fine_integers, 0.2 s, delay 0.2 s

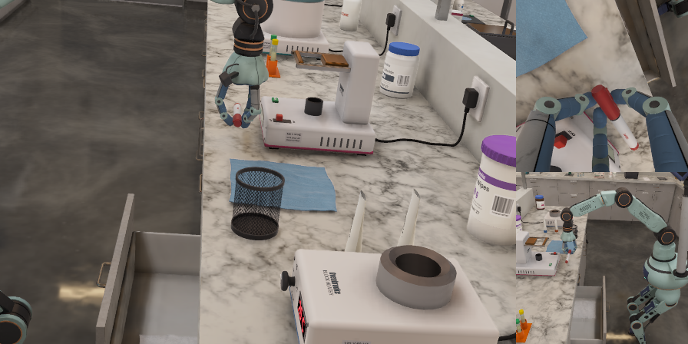R 593 56 965, 0 4 -100, -51 86 4, 17, tips 0 -15 144, 18 10 146, -13 4 144. Camera 492 -1365 1488, 10 91 -41, 99 -6 10
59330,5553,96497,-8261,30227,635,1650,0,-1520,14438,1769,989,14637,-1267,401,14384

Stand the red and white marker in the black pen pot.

59116,5480,97353,-8257,30218,633,150,0,-1059,14215,299,146,13927,-365,382,14076
